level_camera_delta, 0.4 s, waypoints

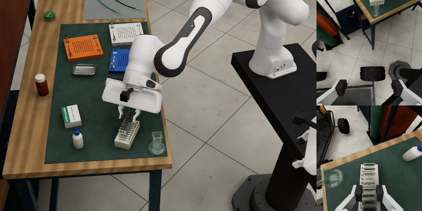R -73 992 969, -21 71 -68, -96 0 30, 24. L 411 854 718, -58 79 17, 37 7 93, 80. Camera 1080, 2 69 72, 100 -3 0

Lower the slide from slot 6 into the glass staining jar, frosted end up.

R500492500500500500492 L500500500
